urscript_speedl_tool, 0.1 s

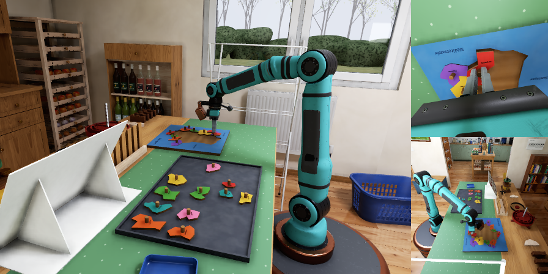R 65 469 1446, 0 100 0, -14 0 -99, 10. Camera 527, 1 33 94, 100 -4 0

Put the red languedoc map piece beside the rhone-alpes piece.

speedl(in_tool([-0.003, 0.001, 0.039, 0.00, 0.00, 0.00]), a=5)
rq_move(254)
